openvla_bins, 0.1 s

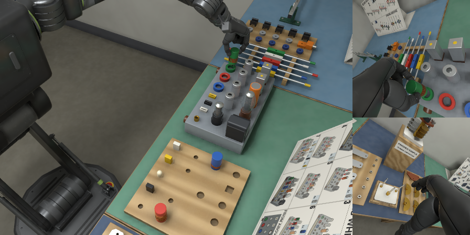R -325 281 496, 1 64 77, 72 53 -45, 96, tips 15 -12 123, 21 106 124, 4 106 125, -13 107 122, -28 104 102. L 197 -223 1082, 0 64 77, -96 22 -18, 13, tips 17 -28 124, 17 -66 125, 7 -45 63, -10 -43 56, -22 -42 51. Base. Camera 807, -1 -64 -77

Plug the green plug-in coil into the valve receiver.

128 128 128 128 128 128 255 128 128 128 128 128 128 128 128 128 128 128 128 128 128 128 128 128 128 128 128 128 0 128 128 128 128 128 128 128 128 128 128 128 128 128 128 128 128 128 128
